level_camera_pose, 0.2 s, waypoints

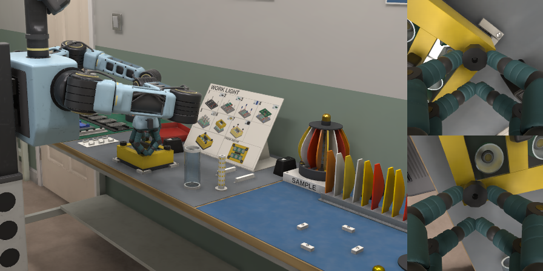R -185 528 1736, 0 100 0, 90 0 43, 19, tips 19 -17 130, 19 18 131, -19 6 127, -19 -6 127. L -187 528 1915, 0 100 0, 25 0 97, 19, tips 19 17 131, 19 -18 131, -19 -5 127, -19 7 127. Base. Camera 604, 1 26 97, 100 -2 0
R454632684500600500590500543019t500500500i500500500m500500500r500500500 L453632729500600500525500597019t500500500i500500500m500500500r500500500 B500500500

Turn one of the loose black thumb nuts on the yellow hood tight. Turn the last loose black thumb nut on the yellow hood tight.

R451632684500600500597500477004t500513495i500479491m500493497r500506497 L451632726500600500581500559004t500487495i500519492m500508496r500492496
